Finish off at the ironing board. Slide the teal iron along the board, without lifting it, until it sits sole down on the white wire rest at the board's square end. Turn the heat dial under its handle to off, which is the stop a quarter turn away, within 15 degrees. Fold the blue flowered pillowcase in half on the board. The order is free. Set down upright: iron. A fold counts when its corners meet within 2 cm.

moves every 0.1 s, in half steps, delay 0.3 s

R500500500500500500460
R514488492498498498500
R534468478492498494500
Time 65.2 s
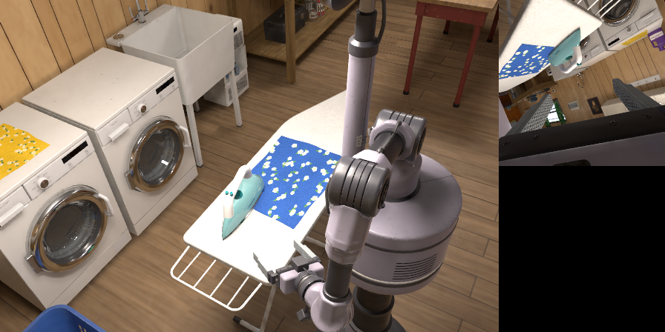C543 R501752432457528586410482460110e543657395

R552448465486498490500
R562432461484498488500
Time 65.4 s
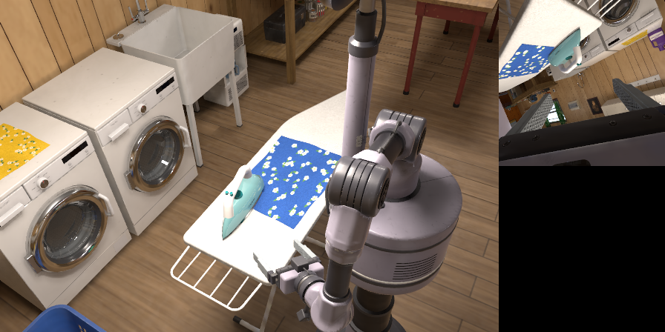C543 R501751432457528586410482460110e543657395

R566426461480498486500
R568422465476500486500
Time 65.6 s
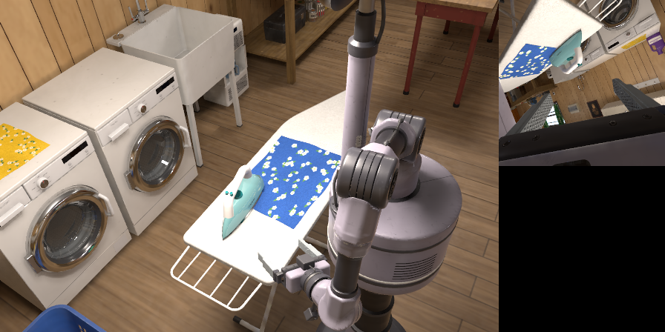C543 R506747428456533583410482460110e546652396

R570420471476502484500
R572420479474504482500
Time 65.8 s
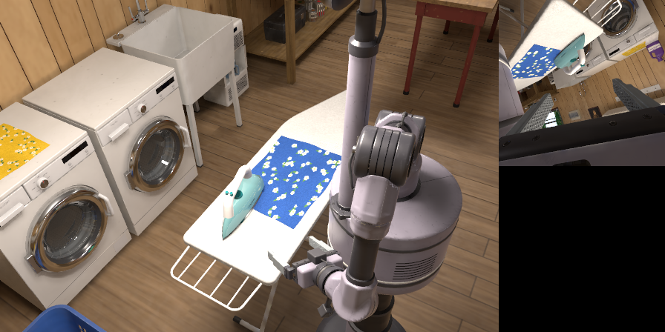C543 R513739424456541580410484459110e553641399

R572422487472506482500
R574422497472508480500
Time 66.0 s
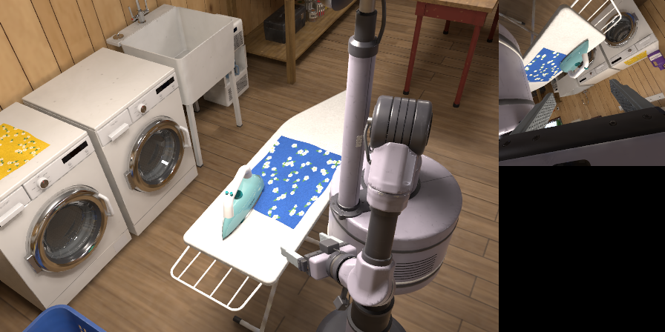C543 R520730420458551575410484460089e561630405

R578426507472510476500
R580432517472510476500
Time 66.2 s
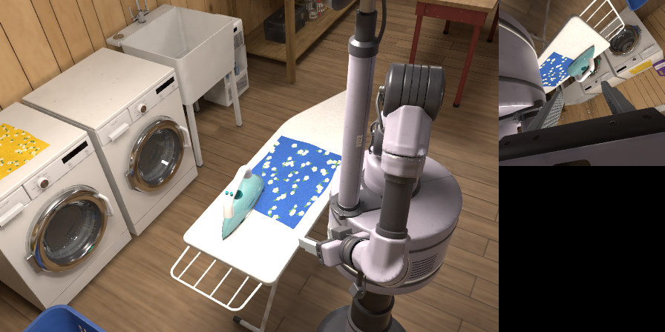C543 R528722418462561569409486462070e567619415

R580436523472510476500
R582440527472512474500
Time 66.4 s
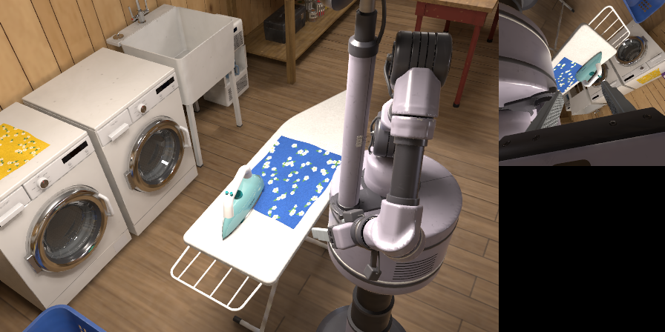C543 R536713418468572562407489465070e572611427

R582442531472512474500
R582442535472512474500
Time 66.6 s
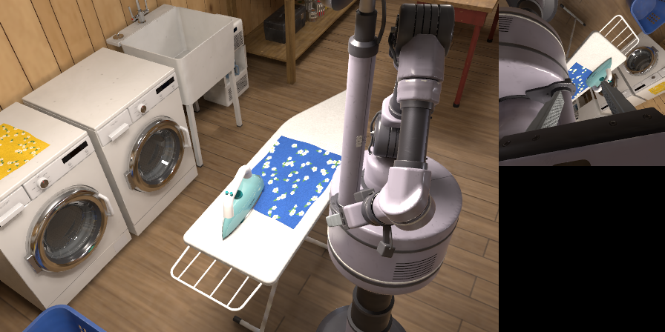C543 R545706420476581554405492469070e576605442

R584440537472510476500
R584438541470508478500
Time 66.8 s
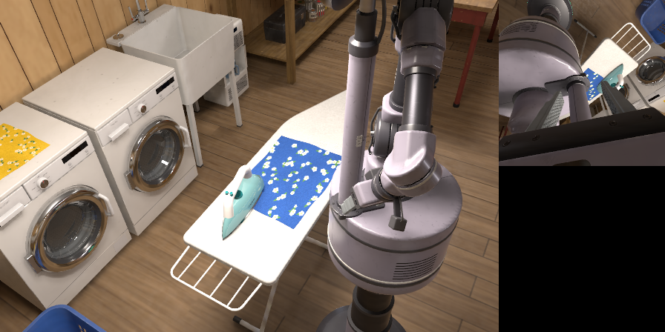C543 R554700423485588545404498473070e580602457

R580440547468504480500
R577440551468502480500
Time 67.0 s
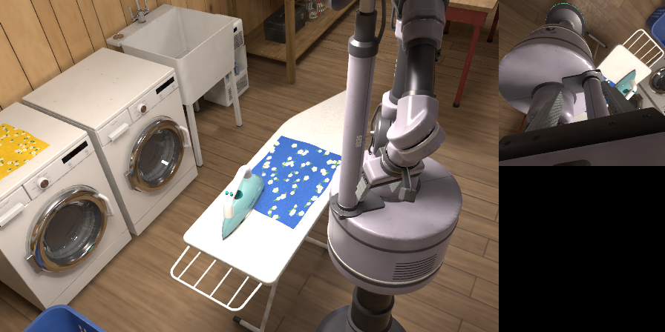C543 R561695426492593537403502475070e583601472

R569444557468502482500
R559446563466502486500
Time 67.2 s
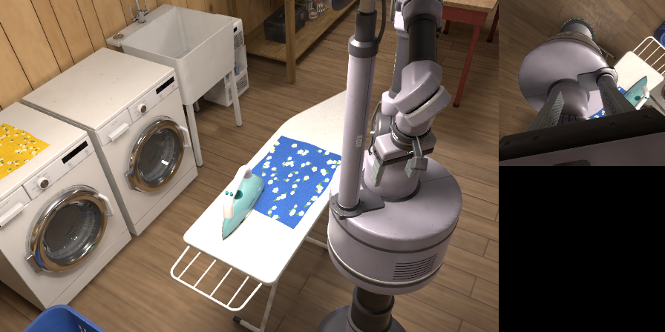C543 R572686431501598522403506477070e587604489

R541450566466502494500
R523456566468502500500
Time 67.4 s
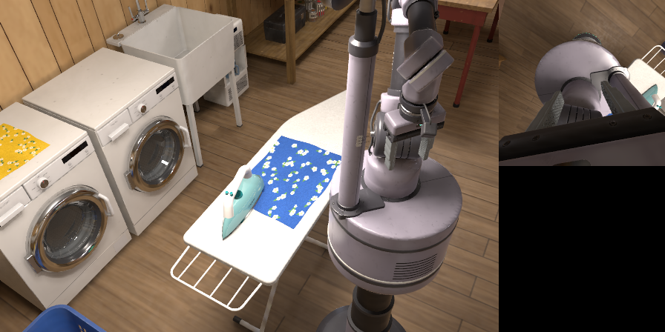C543 R580680437507599508403509476070e590611505

R501462554474506508500e591590551
R486470538482510516500e634564505
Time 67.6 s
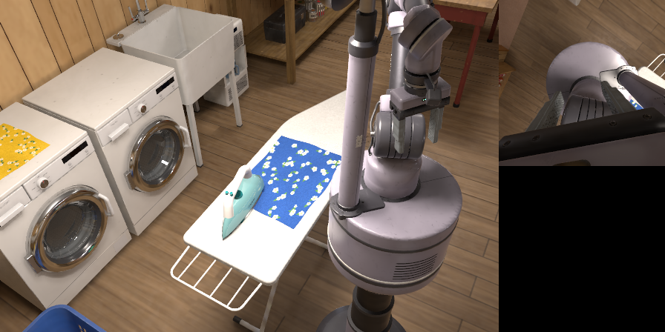C543 R586674444510599494403508476070e592622521

R478474528488514522500
R464476528496518526500
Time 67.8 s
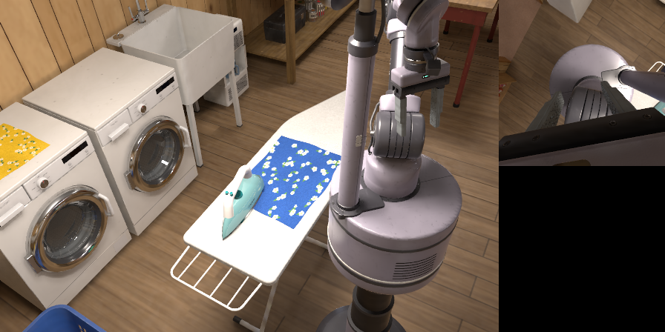C543 R587670451508598481403503476070e596634532

R454476530502520528500
R458476530506522528500
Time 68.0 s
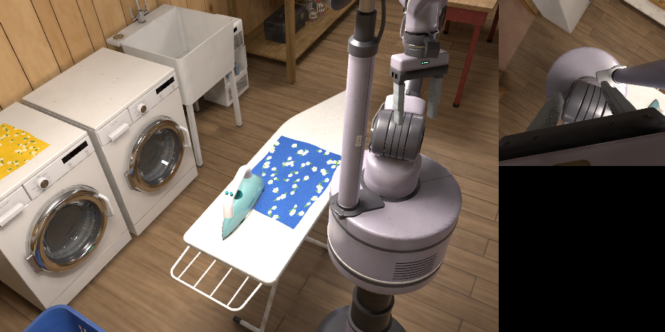C543 R586667454503597475402497479070e610643534

R464478530510524528500
R464484532514524526500
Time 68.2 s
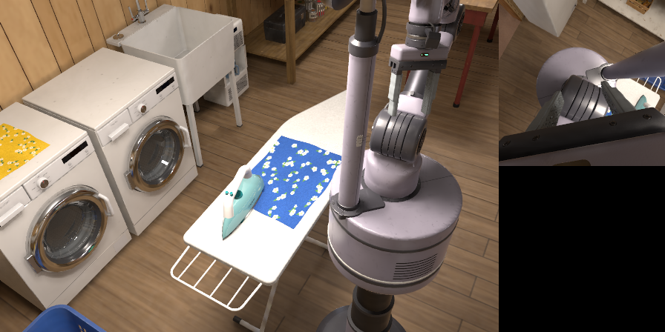C543 R583664457492596472402487486070e621647531

R464486534516524524500
R466490534520524522500
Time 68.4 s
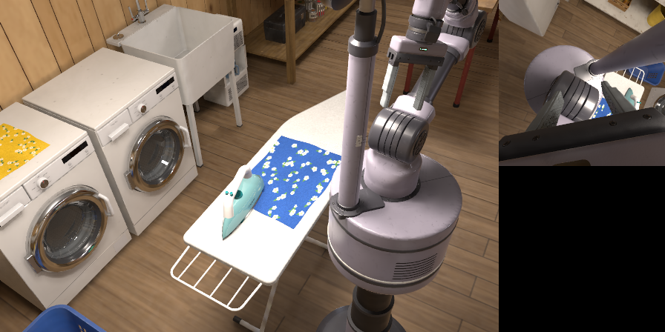C543 R578662460480595474403478493070e632648525

R468494534522524520500
R468500532524524518500
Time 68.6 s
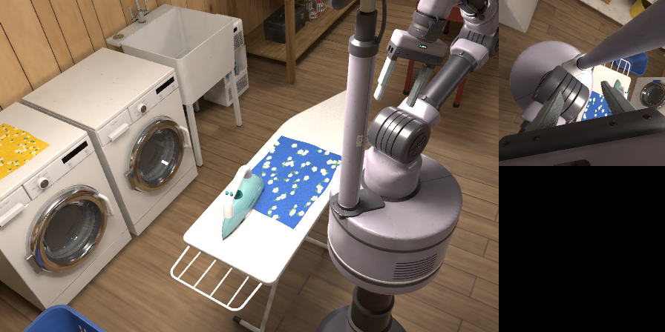C543 R575660464469593481405469500070e643649514

R464504534524524514500
R458508538522524508500
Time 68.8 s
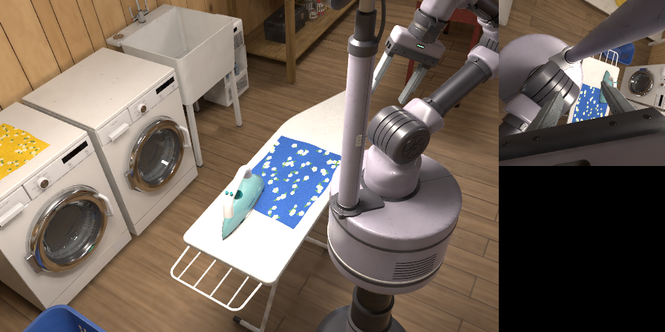C543 R570659468459591493409459507070e651649501

R450514546520524506500
R439524557518522500500
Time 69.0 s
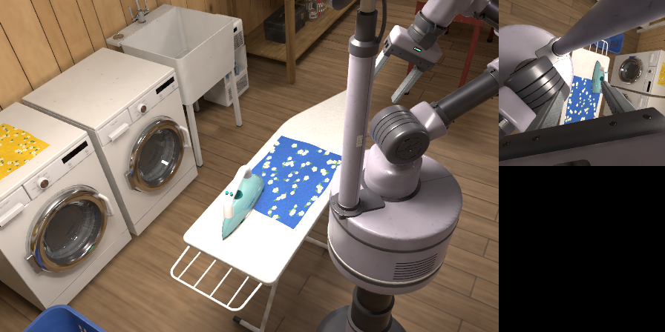C543 R567659472454589505412454511070e658650483

R433534561514522496500e441442377
R431544563506520494500e413432361
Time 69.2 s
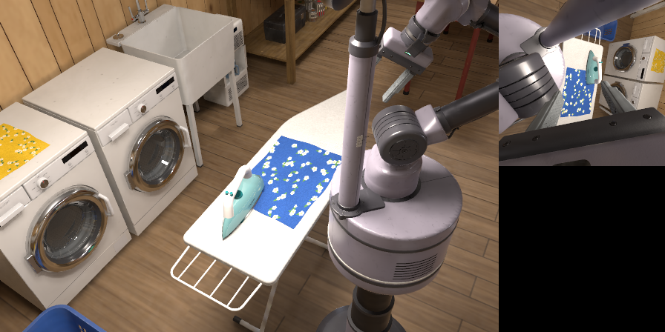C543 R562660476453587515414451515070e659648466

R435550559502518494500
R439556559498514494500
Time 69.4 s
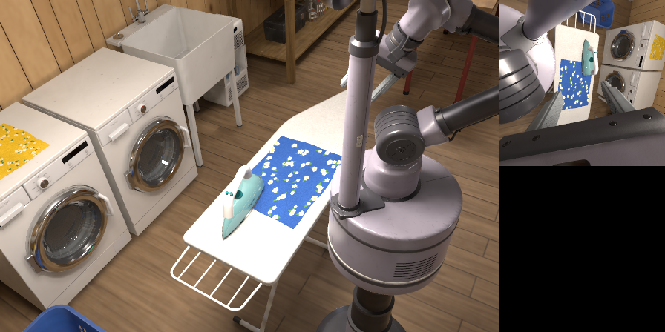C543 R555663482456587524414452519070e655643455

R441560561496512494500
R441564553496512494500
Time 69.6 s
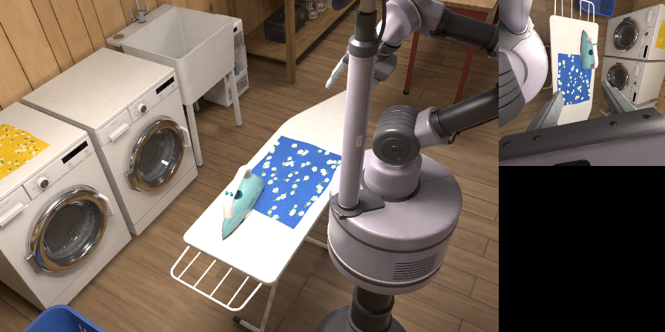C543 R548669488462588528414455525070e646635440

R438568545498510494500
R438570541498510494500
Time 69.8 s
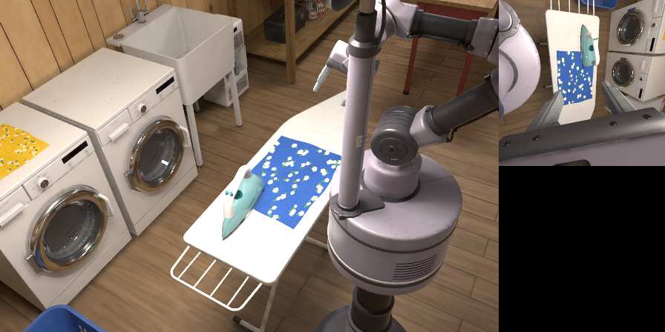C543 R541675495466590528414459530070e636626438

R438572539500508496500
R438574535502504498500
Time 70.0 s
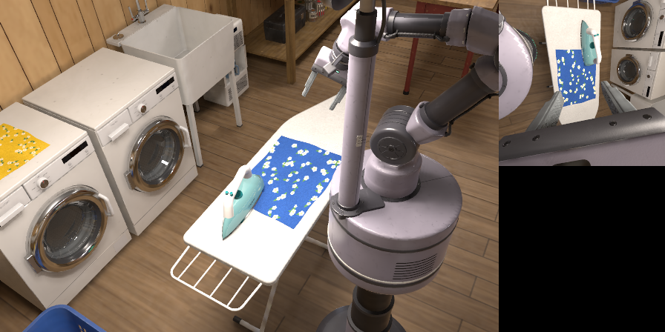C543 R534682500471592527414462535070e626618441

R436574529502502498500
R436574525504502500500
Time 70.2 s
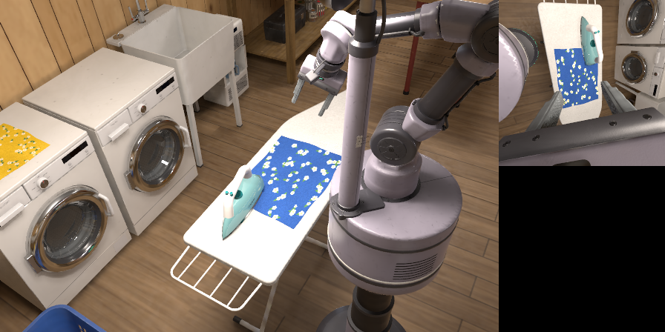C543 R528690505475593527414466538070e616610447

R434576523
R434578519502498504500
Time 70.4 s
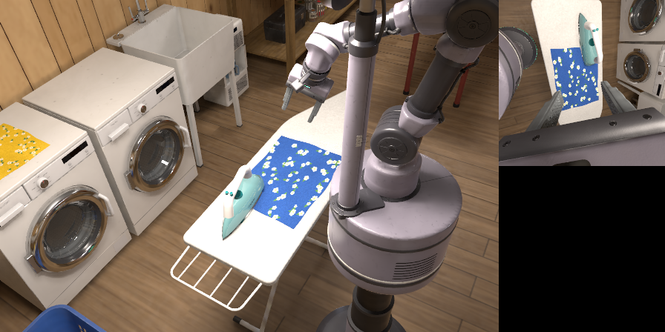C543 R523697507477593527414467539070e605605454

R436580517502496506500
R438582517502494506500
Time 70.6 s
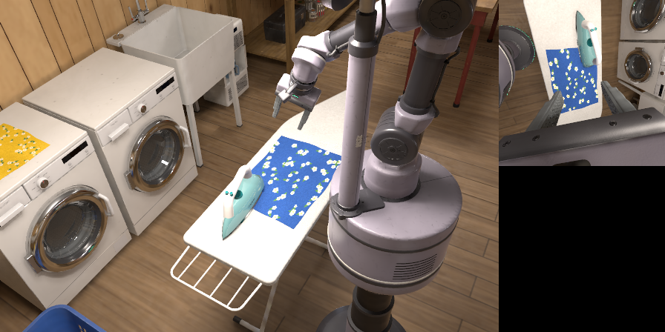C543 R514707511479593529414468540070e593602461

R440582519500492508500
R442584519496492510500
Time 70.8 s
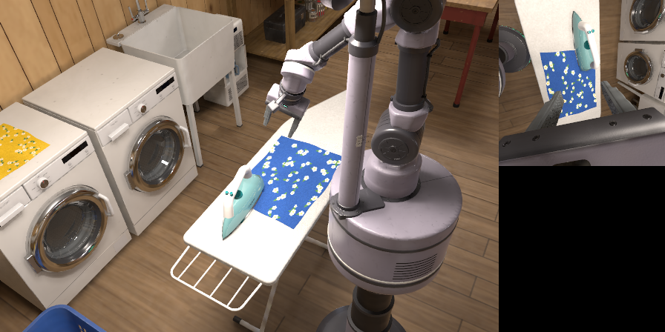C543 R507716513478593529414468539070e581601466

R446584519494492510500
R448586521490490510500
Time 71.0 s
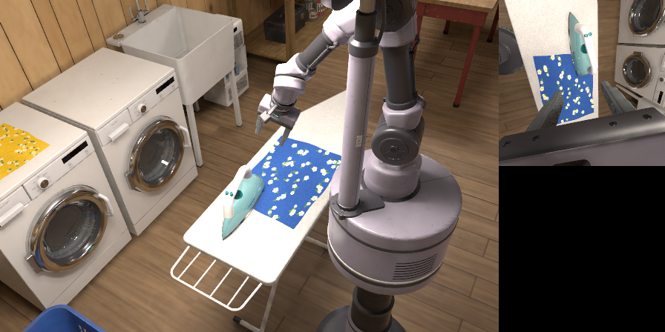C543 R502723514477593529414467538070e569602472

R450584516486490510500
R452578516484490512500
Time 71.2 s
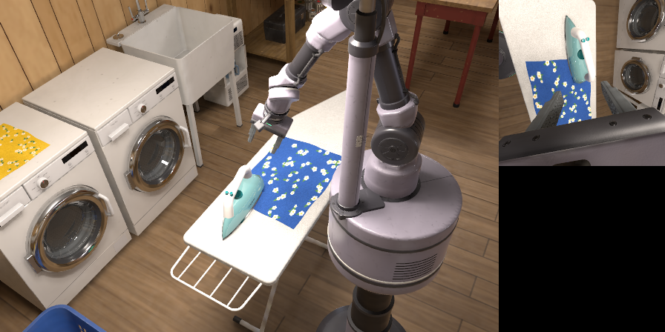C543 R494734517473593526413465535070e557606477

R454572516482490512500
R456570514480490512500
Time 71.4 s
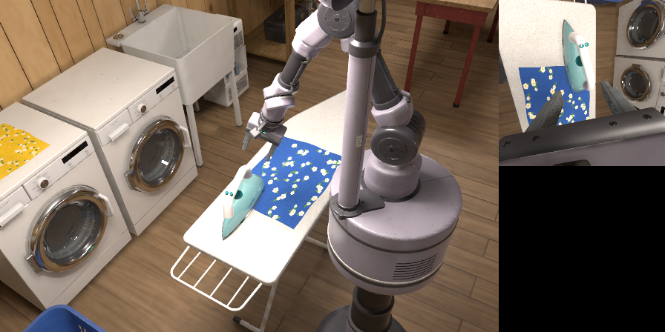C543 R490742518470593523413464534070e547611484

R460568512480490510500
R464560512482490508500
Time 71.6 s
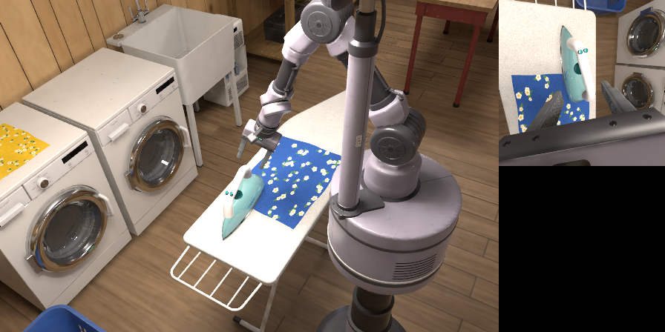C543 R485751520466593516413463533070e539617491

R472546510486492506500
R486524506
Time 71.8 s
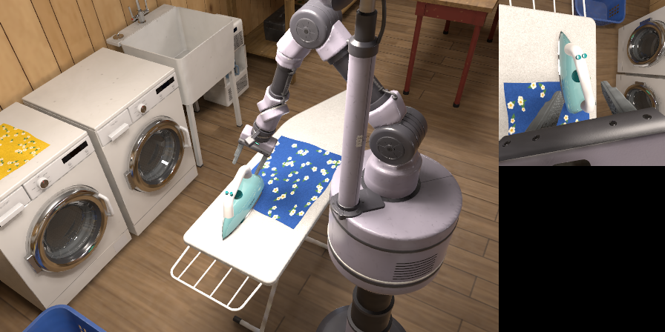C543 R479761522461592506414462533070e533624498

hold
R500500502500500502500
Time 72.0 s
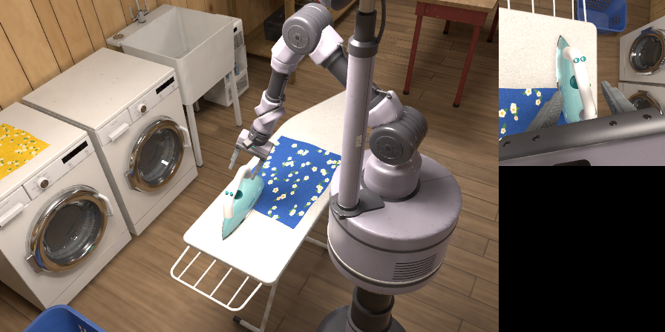C543 R475767523459591499413462532070e529631504

hold
hold
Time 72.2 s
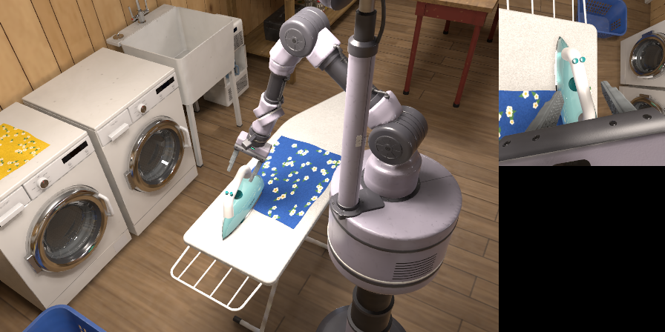C543 R474769523459591497413462532070e528634506

hold
R486526498
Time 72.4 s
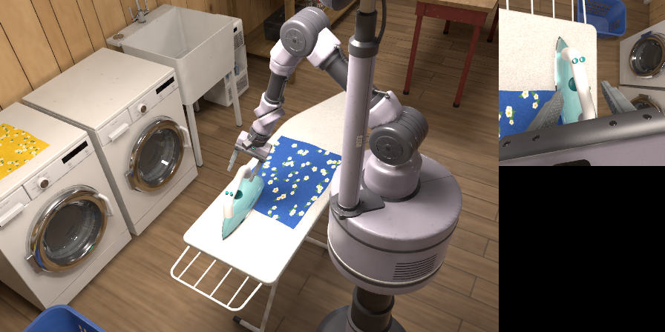C543 R474769523458591497413461532070e528634507

R474552498
R468560500
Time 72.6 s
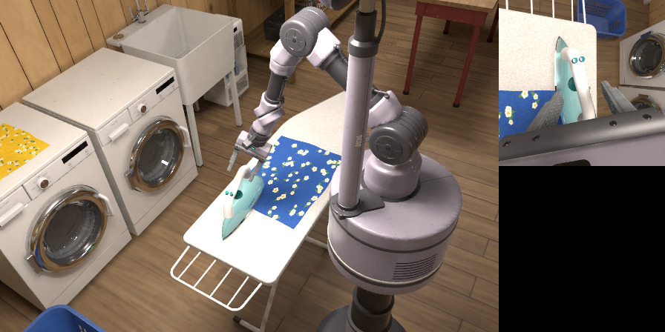C543 R474769524458591497413461532070e528634507

R472556500500500502480
R480542500
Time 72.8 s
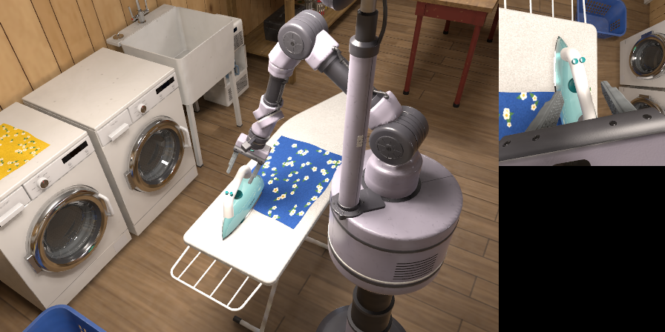C543 R472773523458591497413461532070e526636507

R486528500502500500460
R490516500502500500460
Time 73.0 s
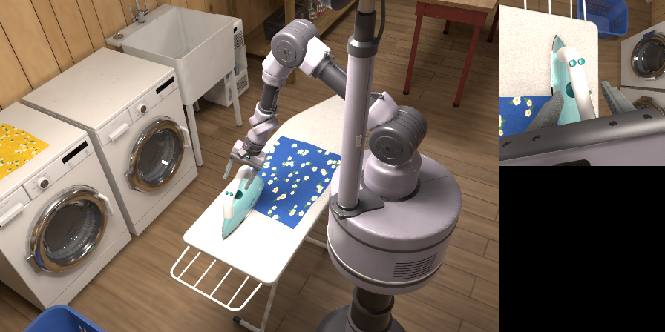C543 R469780523458591496413461532070e522642509

R494510500500500502464
hold
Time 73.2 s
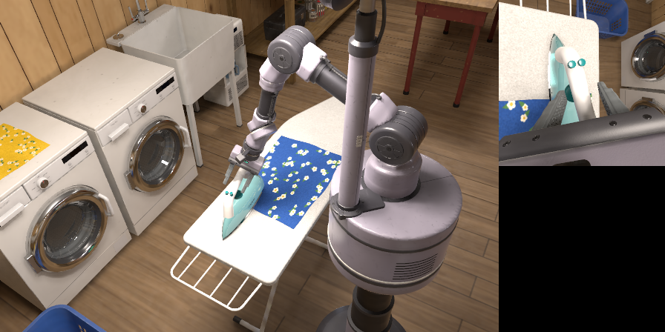C543 R467784523458591496413461532047e520647510

R496506502500502500500
hold
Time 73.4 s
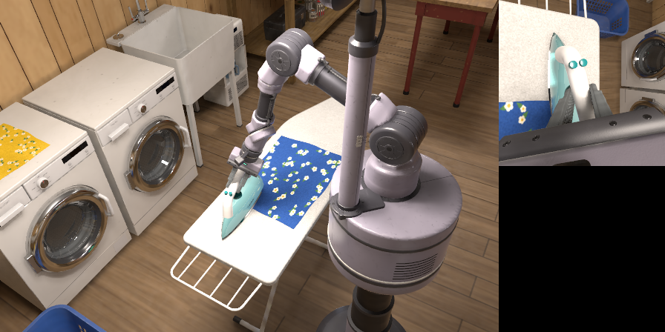C543 R466785523458591497413461531029e518649509

hold
R494504490500492500500
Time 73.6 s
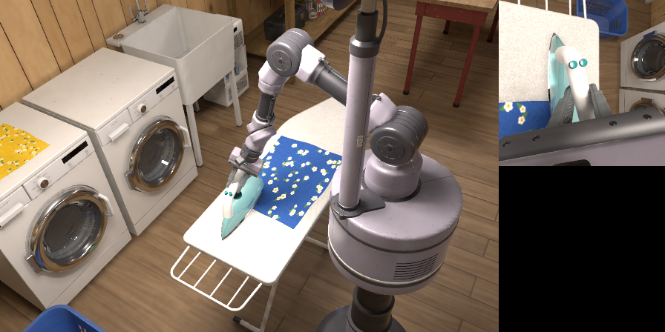C543 R466785523457590496414460531029e518649510

R490502478500484500500
R490502462500474500500
R488502452500466500500
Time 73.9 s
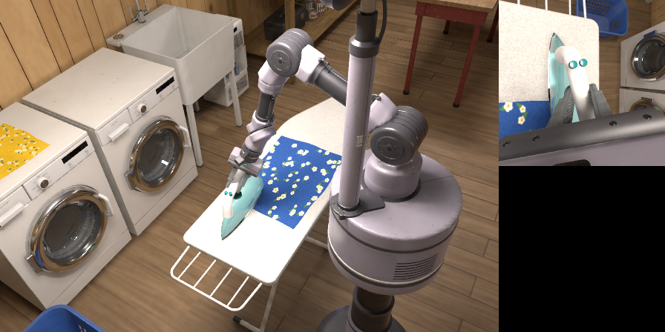C543 R466785523458590497414461531029e518649510

R488502450500464500500
R486502450500464500500
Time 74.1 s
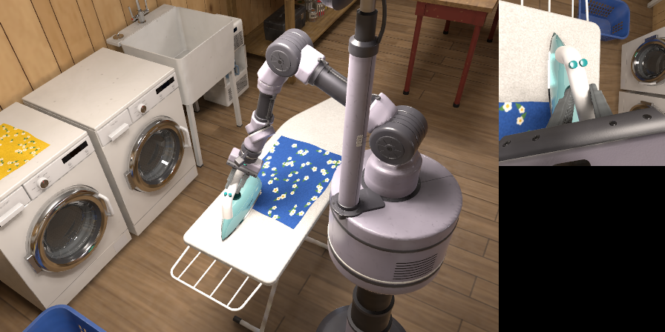C543 R465785521458591494412461527029e518649509

R488502450500464500500
R488500450500462502500
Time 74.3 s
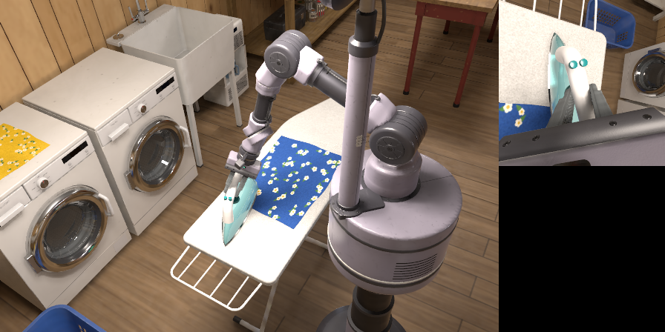C543 R464785516459591489409461516029e517649508

R488500450500464502500
R488500450500464502500
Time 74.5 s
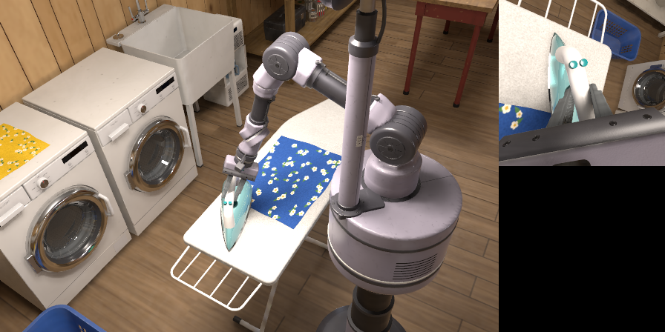C543 R463785511461591484408462504029e515650506

R488500450500464502500
R490500450500466500500
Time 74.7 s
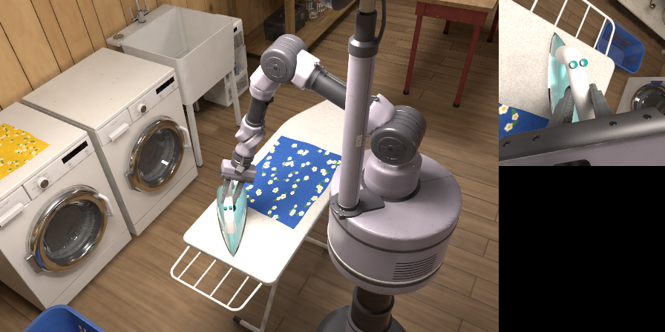C543 R462785506464591479408461490029e514650504

R490500450500466500500
R490500450500464500500
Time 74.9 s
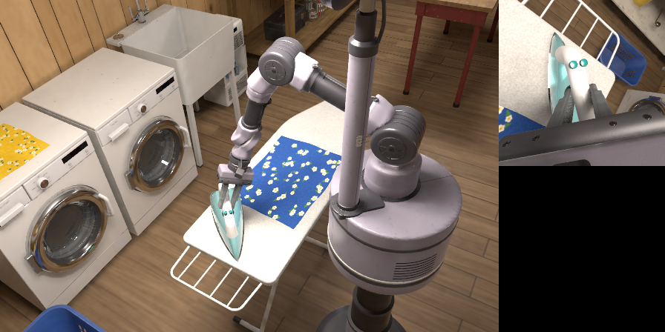C543 R460785500467591474411461478029e513651502

R490500450500464500500
R490500450500466502500
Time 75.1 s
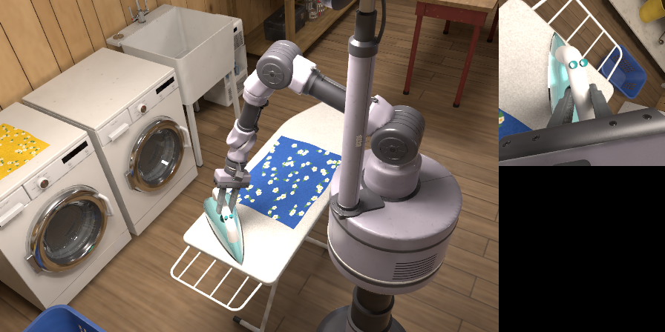C543 R459785495471591470414461466029e511652500

R490500450498466502500
R490500450498466502500
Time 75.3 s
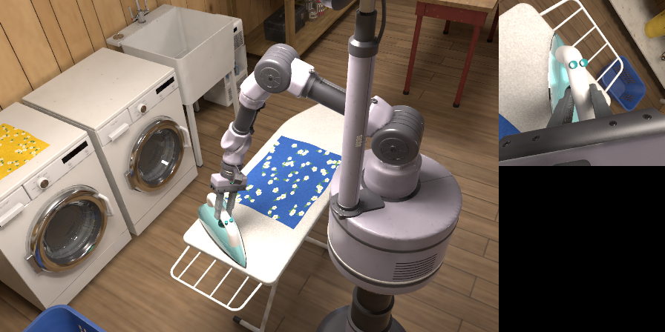C543 R458785489476591466420462455029e509653497

R490500450500466502500
R490500450500466502500
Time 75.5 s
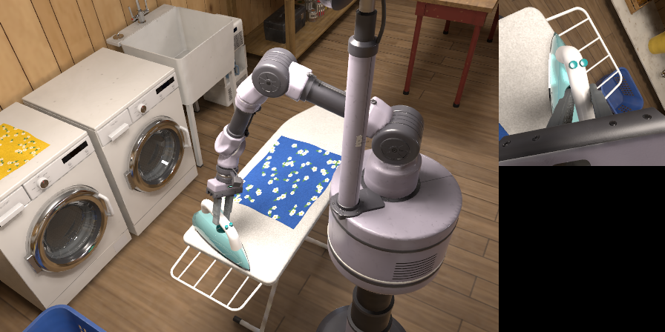C543 R457785484480591463426462444029e508655495

R486500452500472502500
R484500452500480500500
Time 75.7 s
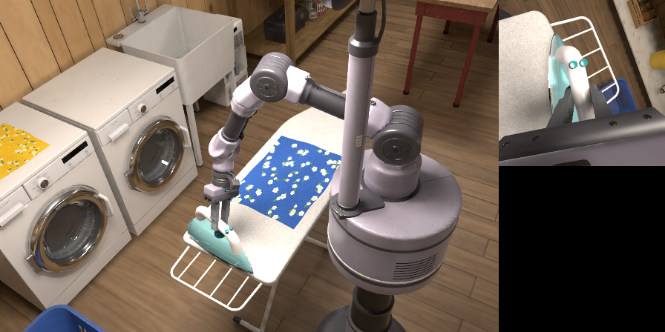C543 R456785479486591461435461435029e506656492

R476500450500490500500
R467500448500498500500
